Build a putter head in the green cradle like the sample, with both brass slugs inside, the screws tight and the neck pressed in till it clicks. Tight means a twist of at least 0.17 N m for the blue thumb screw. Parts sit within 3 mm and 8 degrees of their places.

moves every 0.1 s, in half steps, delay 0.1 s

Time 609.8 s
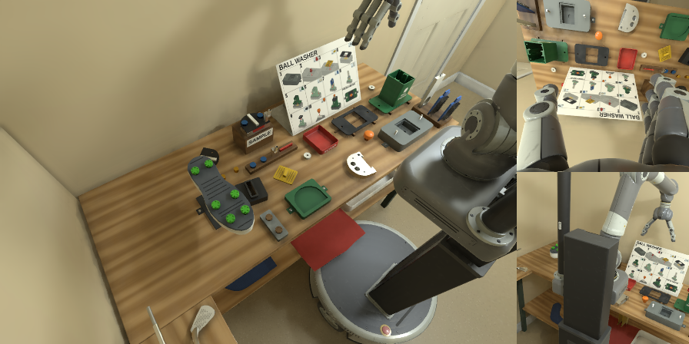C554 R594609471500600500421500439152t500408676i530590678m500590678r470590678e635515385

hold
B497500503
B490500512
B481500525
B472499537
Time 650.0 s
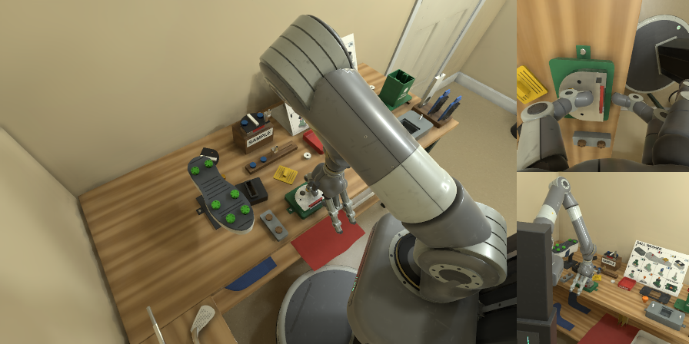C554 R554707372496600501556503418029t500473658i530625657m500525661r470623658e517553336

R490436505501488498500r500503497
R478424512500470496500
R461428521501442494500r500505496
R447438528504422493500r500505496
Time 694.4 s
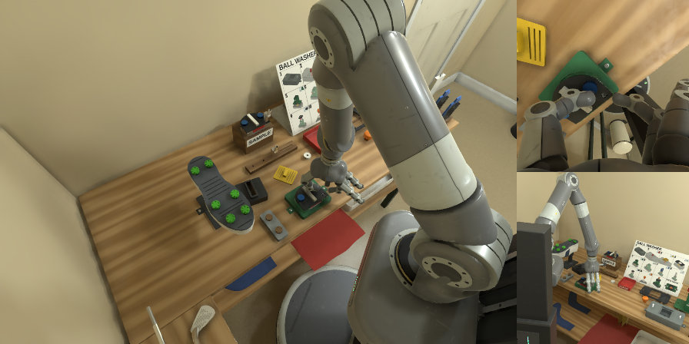C554 R556704380507600499598493480026t500476657i530623659m500526660r470624657e531546345

R501512533t500491506
R517512529t500490506
R530512516t500490506
R535512500t500490506
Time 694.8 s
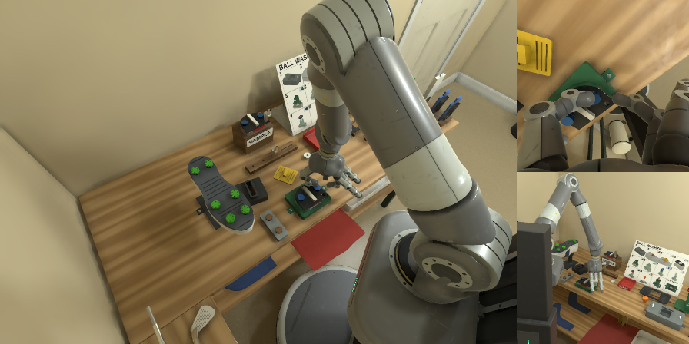C554 R559704386507600499598493481029t500473658i530623659m500526660r470624657e531548347

R529512483
R520514468
R502516459
R483516459t500497504
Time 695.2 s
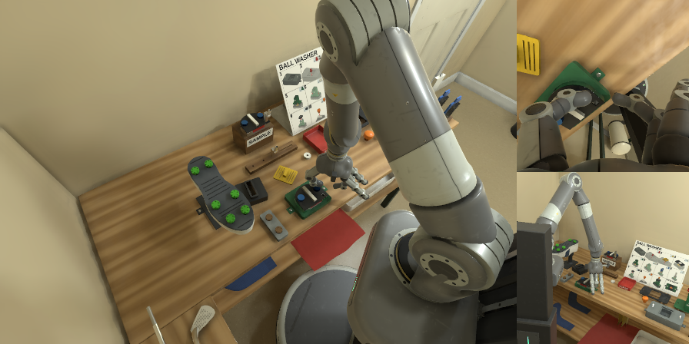C554 R562704381506600499598494480032t500471658i530623659m500526660r470624657e536545348

R469514478
R464514497
R470514514
R481512526
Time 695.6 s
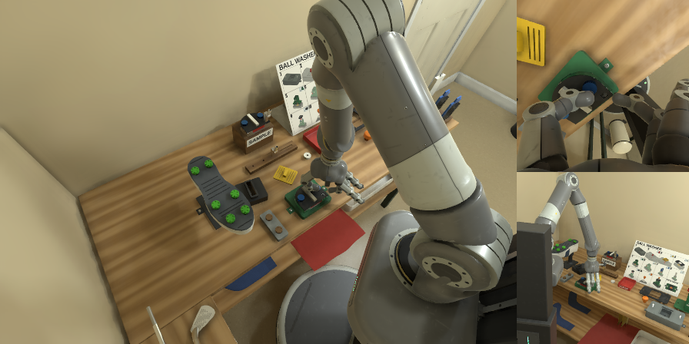C554 R556704380507600499598493480028t500475657i530623659m500526660r470624657e531546345

R499512532t500491506
R517512529
R532512517t500491506
R538512500t500493505
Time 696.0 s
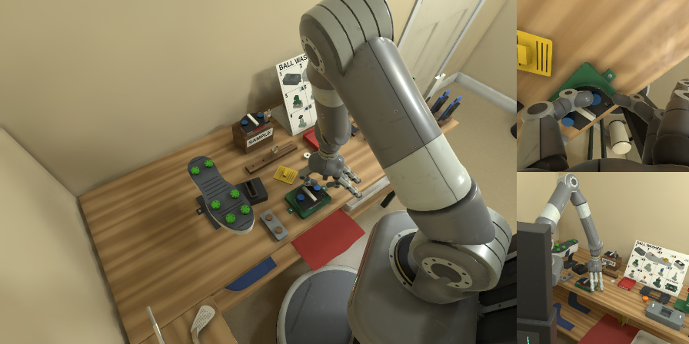C554 R558704386507600499598493481032t500470658i530623659m500526660r470624657e531548347

R533514481
R521514466t500497504
R502516459t500499504
R484516462t500499504
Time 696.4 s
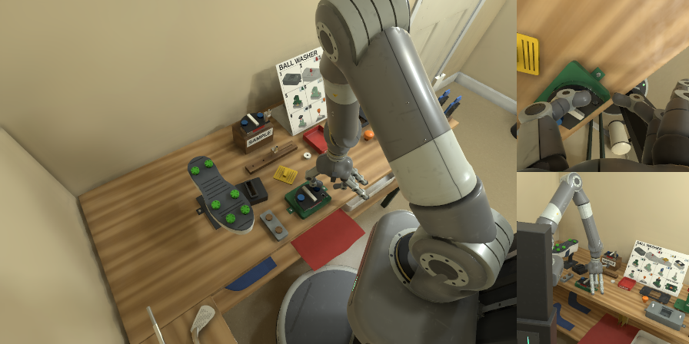C554 R562704381506600499598494480032t500470658i530623659m500526660r470624657e535545348

R469514478t500498504
R464514494t500497504
R468512513
R480510528t500492505
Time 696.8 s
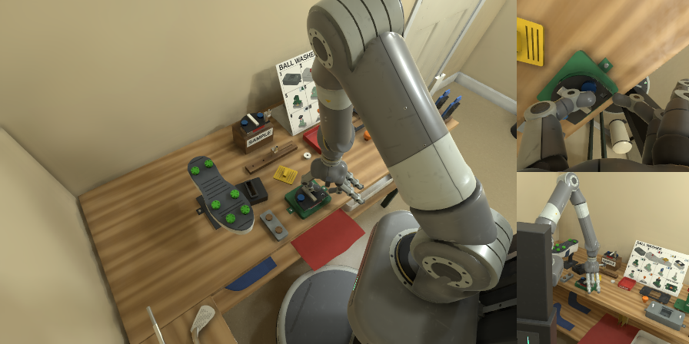C554 R556705380507600499598493480026t500477656i530623659m500526660r470624657e530547345

R498510534t500491505
R518510532t500490505
R532510520t500490505
R537512504t500491505
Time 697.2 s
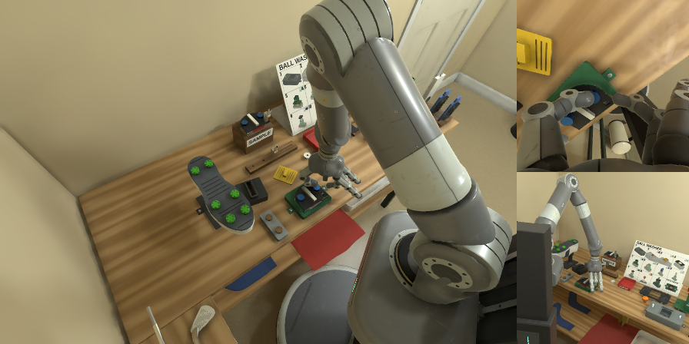C554 R558705385507600499598493481032t500471657i530623659m500526660r470624657e531548347

R533512485
R523514470t500498504
R504516463t500502504
R488514462t500503504
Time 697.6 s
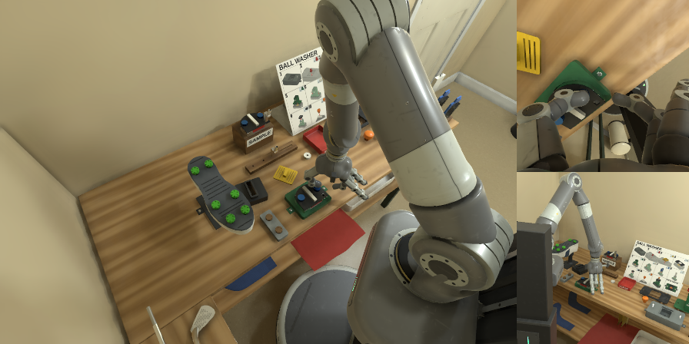C554 R562704382506600500598494480035t500467658i530623659m500526660r470624657e535545348

R474514474t500503503
R465514492
R467510512t500498503
R474504526t500494504
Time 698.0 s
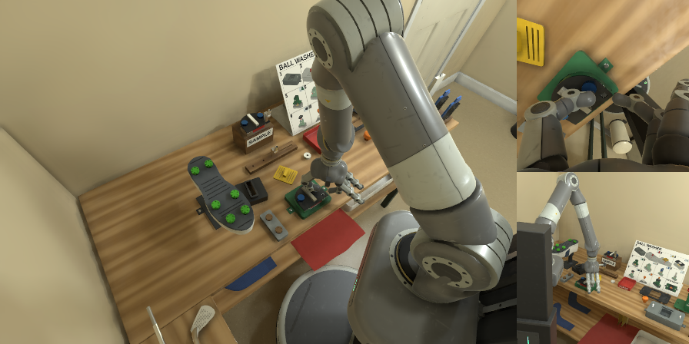C554 R556705380507600499598493480026t500477657i530623659m500526660r470624657e530547345

R482504522501498506500t500493504
R488504512502500515500t500492504
R497504505502500513500t500493503
Rt500493503
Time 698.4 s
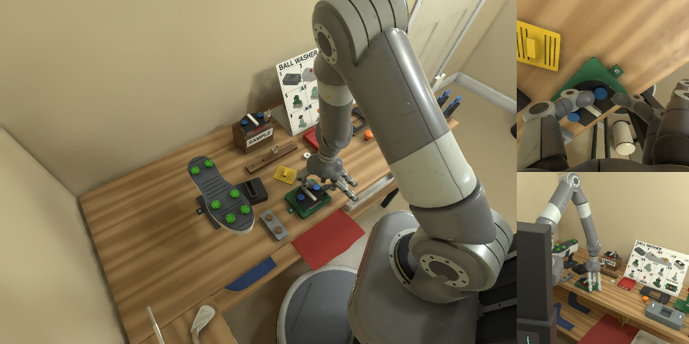C554 R554705383500600500598500480032t500471660i530623659m500526660r470624657e536545349

Rt500500499
R498498499t500503498
hold
hold
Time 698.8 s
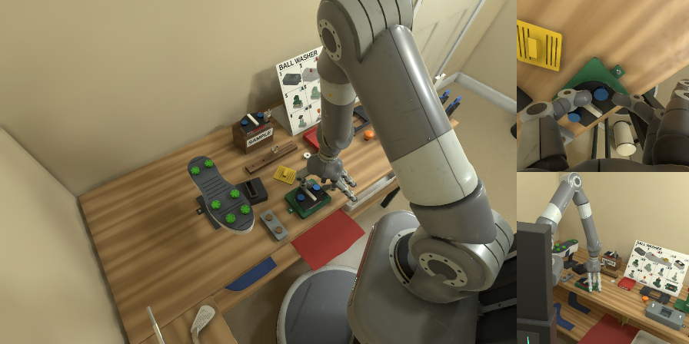C554 R553705383500600500598500481031t500471659i530623659m500526660r470624657e536545349

Rt500501499
hold
Rt500504499i500502498m500496500
R499500502t500505500m500495500
R497500501m500495500
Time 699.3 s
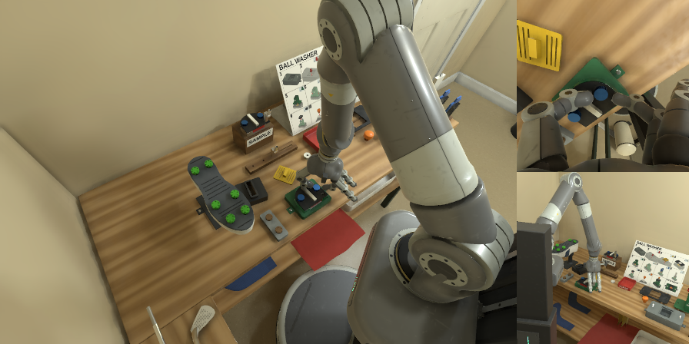C554 R553705383500600500598500481027t500473658i530623659m500524660r470624657e536545349

R497500501t500504500m500495500
Rt500503500m500495500
Rt500503500m500495500
Rt500504500m500495500
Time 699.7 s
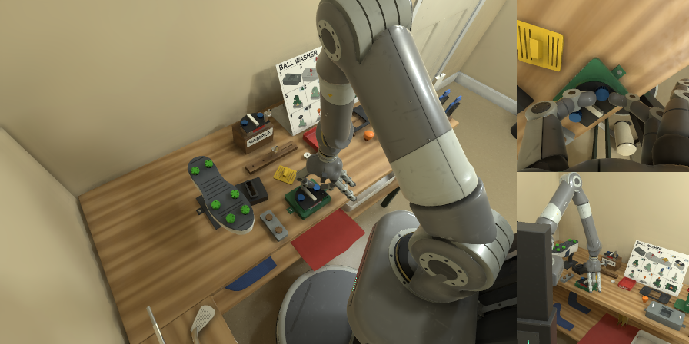C554 R553705384500600500598500481017t500478659i530622659m500518661r470624657e536545348

Rt500502498i500502498m500494497
R500502500t500509494i500499501m500484490r500496503
Rt500516489i500495504m500474482r500493506
Rt500518488i500492506m500471480r500493506
Rt500519489i500491507m500470480r500492506
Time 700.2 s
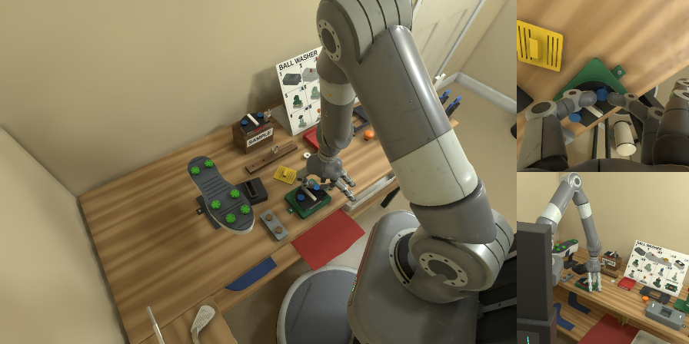C554 R553705384500600500598500481016t500478658i530619662m500517661r470620661e536545348

Ri500492506r500492506
Ri500492505r500492506
Rt500519488i500495503r500492505
R500502500501502498500i500496503r500492505
